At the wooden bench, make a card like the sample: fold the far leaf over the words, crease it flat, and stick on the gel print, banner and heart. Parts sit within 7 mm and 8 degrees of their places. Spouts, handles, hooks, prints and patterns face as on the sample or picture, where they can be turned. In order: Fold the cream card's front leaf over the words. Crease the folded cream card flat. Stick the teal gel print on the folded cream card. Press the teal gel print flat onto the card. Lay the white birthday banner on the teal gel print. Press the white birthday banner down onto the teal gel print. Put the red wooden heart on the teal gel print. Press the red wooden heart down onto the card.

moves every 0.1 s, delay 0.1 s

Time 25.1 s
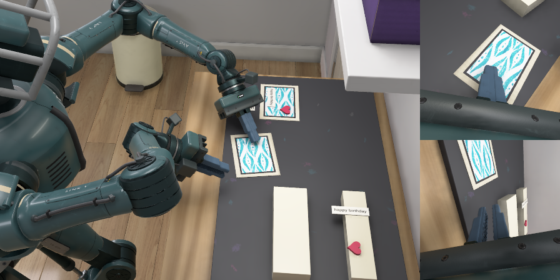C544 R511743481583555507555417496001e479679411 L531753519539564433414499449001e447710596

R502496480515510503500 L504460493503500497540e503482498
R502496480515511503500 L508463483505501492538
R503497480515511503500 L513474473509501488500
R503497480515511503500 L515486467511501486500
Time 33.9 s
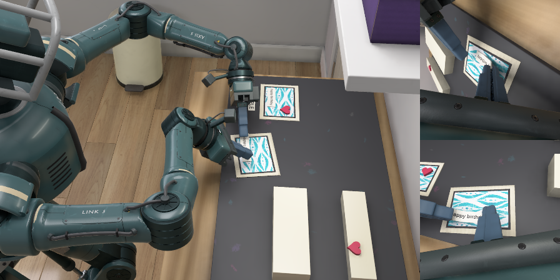C544 R525750504573564521528500404000e484705419 L524751520505567426495575566002e453712592

R499515505
R500513502 L500500500500500500510
R499510500
hold
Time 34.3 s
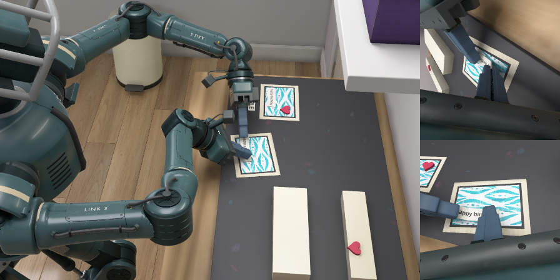C544 R525754506574563522528500404000e483707420 L523751520506567426496575566008e453712592

hold
L500500501
L500499507
R500510500 L500497514500500500538e495495504
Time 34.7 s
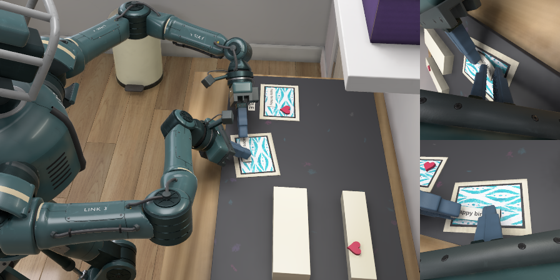C544 R525754507575563522528500404000e483707420 L523751520505567426495575566012e452712592

R499509505 L500492520499498500500
R499509511 L500485524499495500500
R498509515 L499475526499492500500
R498509517 L499467525499489500500
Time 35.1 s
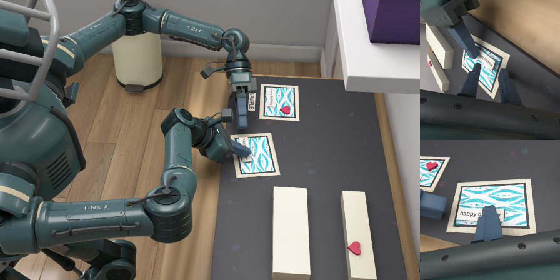C544 R525754510575563522528500404000e483708424 L523746529509566425492575565040e447709596

R497510518 L500464523499487500500
R498510519 L500467522499487500500
R499510517 L500475517499491500500
R499509514 L501483511499494500500
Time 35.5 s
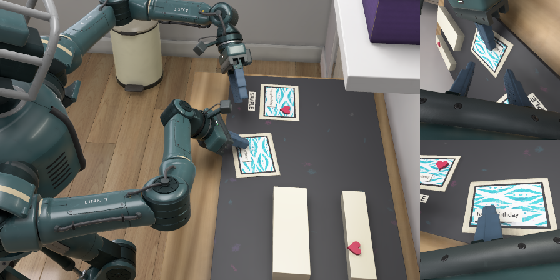C544 R524754517575563522528500404000e482709432 L522732538523565427481576562050e439706600

R499509508 L501492505
L501498502
hold
hold
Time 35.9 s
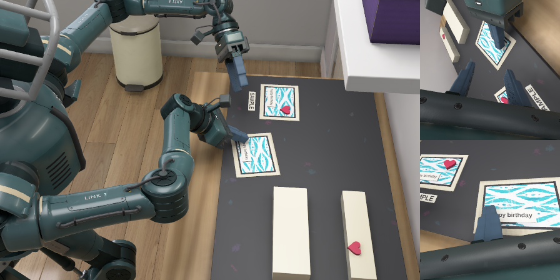C544 R524754521575563522528500404000e481709434 L522728540525564428479577561050e438705601

hold
hold
L502502500
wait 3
R500500499
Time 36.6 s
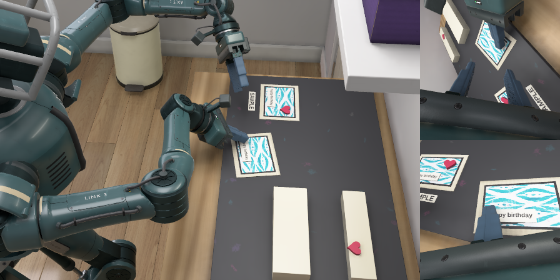C544 R524754521575563522528500404000e481709434 L522729540525564428479577561050e438706601

R501490498499500502540
R506476490500501501540e502482492
R510467480500503500540e503477483
R516475467500505500537 Le499498500
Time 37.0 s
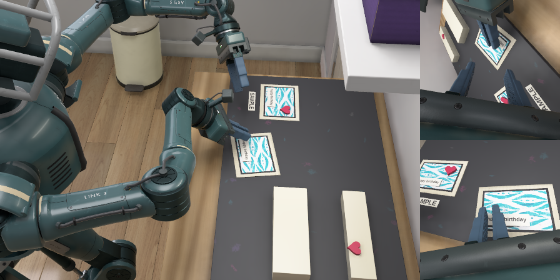C544 R526745516574564520527500404018e482703431 L522729540525564428479577561050e438706601

R520487458500505501500
R523492452500506501500
R523494452500506500500
R524493452500506500500
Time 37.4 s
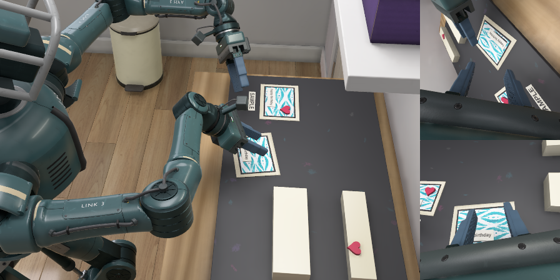C544 R535741498575564514519500402046e483700416 L522729540525564428479577561050e438705601

R523494453500506500500
R524493452499506500500
R523494453499506500500
R524495452500506500500
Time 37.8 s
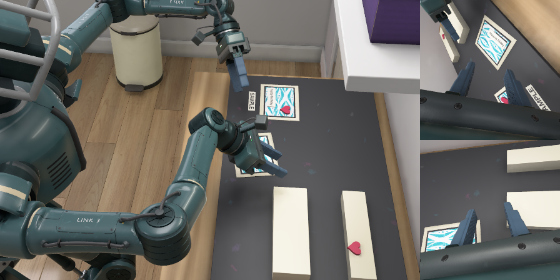C544 R545738478576564508510500401046e482699401 L522729540525564428479577561050e438705601

R524497453500506500500
R526499452500507500500
R526500453500506500500e493500477
R526503454500506500500e493501479
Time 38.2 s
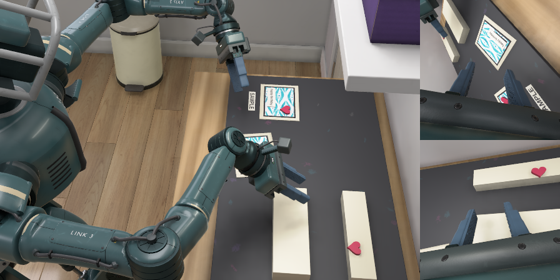C544 R555737458576564501501500400046e479700390 L522729540525564428479577561050e438705601

R527504454500506500500e494502483
R527506455500506500500
R525506458499506500500
R520505467499505500500
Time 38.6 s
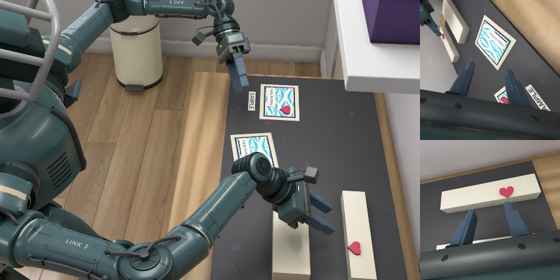C544 R566739439576565494493500400046e477701384 L522729540525564428479577561050e438705601

R513503478500503500500
R507502489
R502501496
hold
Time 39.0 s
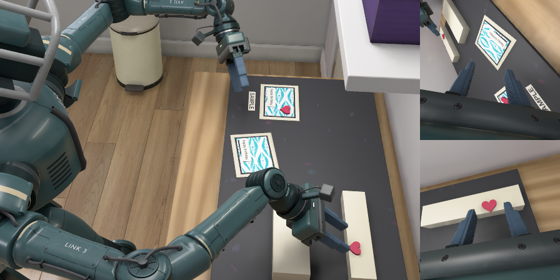C544 R570740433576565492490500400046e476702383 L522729540525564428479577561050e438705601

hold
hold
R506503500
R513507500
R518511501500499500500
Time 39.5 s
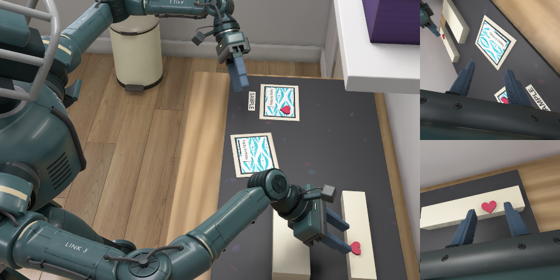C544 R573741433576565492490500401046e477703385 L522729540525564428479577561050e438705601

R519513501
R515512501
R509511501
R504506500
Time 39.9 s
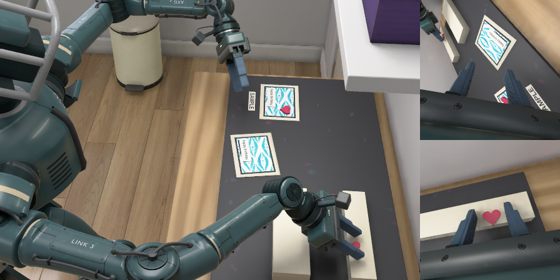C544 R579746433576565493491500400046e479706389 L522729540525564428479577561050e438705601

hold
hold
R500500499500500500481
hold
R500500500
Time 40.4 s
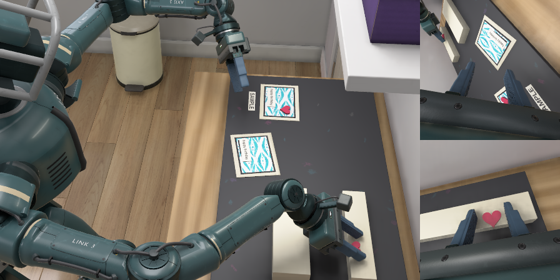C544 R579747433576564493491500400041e479706389 L522729540525564428479577561050e438705601

hold
hold
hold
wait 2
R497491501
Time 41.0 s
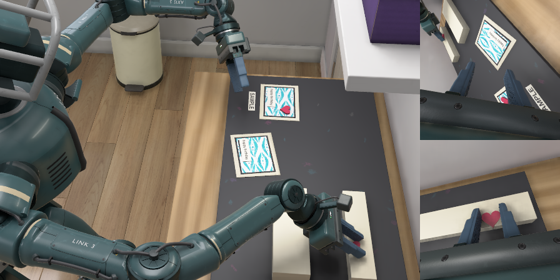C544 R579747433576565493491500400031e479706390 L522729540525564428479577561050e438705601

R492483504
R484480515500499500500
R477484528500498500500e499487500
R473491539500497500500
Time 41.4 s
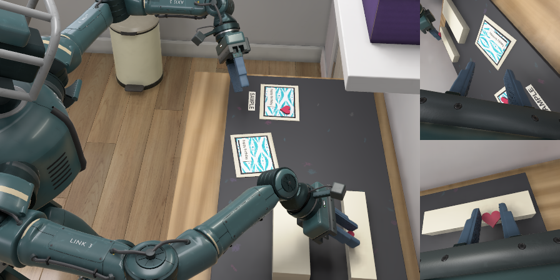C544 R573740439576564494492500400031e479702388 L522729540525564428479577561050e438705601

R472497545500497500500
R472502548500497500500
R472502548500497500500
R471502547500497500500
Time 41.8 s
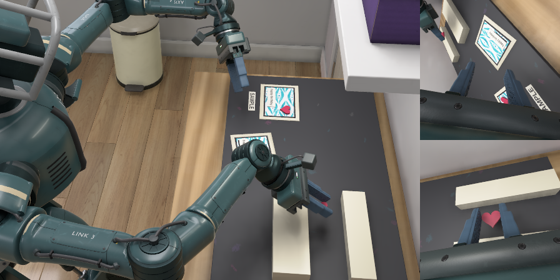C544 R561740458577564497497500400031e481701395 L522729540525564428479577561050e438705601

R471501547500497500500e505496525
R472501547500497500500
R473502547500497501500
R473504547500497501500
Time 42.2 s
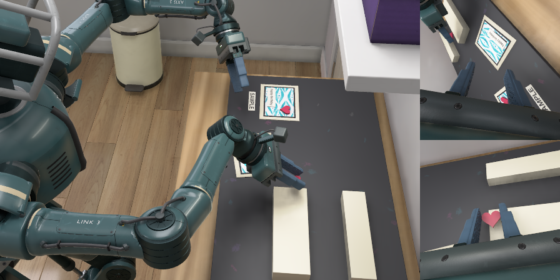C544 R549740478577564501501500400031e483700407 L522729540525564428479577561050e438705601

R473508545500497500500
R474515542500497500500
R478521536500497500500
R484521527500497500500
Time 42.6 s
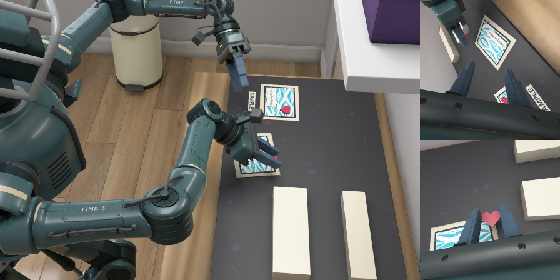C544 R539746496576565504505499400031e483704420 L522729540525564428479577561050e438705601

R489517518
R494509509
R498503503
hold
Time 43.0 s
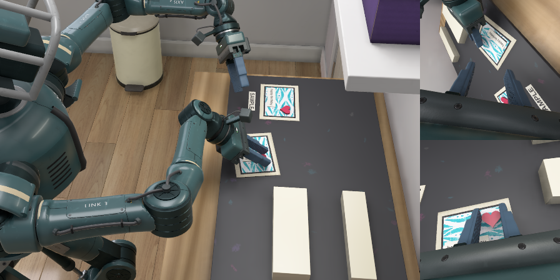C544 R536751501576565505507499400031e483706424 L522729540525564428479577561050e438705601

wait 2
R501504500500499500500
R502508500
R502509500500499500500
R501506501501499500510
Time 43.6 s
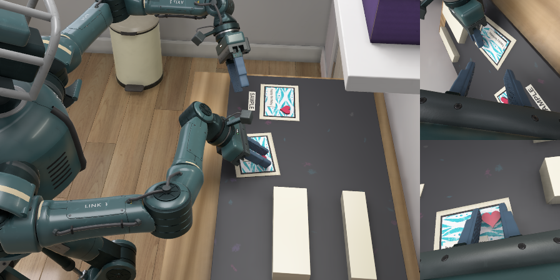C544 R537753501576565505508499400031e483708424 L522729540525564428479577561050e438705601

R500503500500499500505
R500501500500500500500
hold
R500499500500500500504
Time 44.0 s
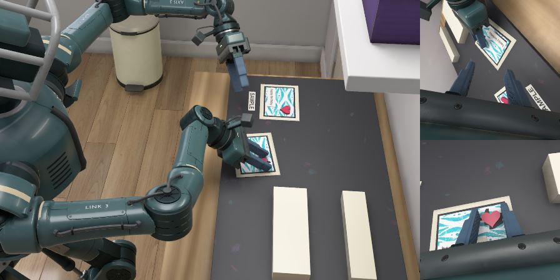C544 R537754501576565506508500400036e483708424 L522729540525564428479577561050e438705601

R500495496
R499490492
R498492486e501492487
R497498484e501494483
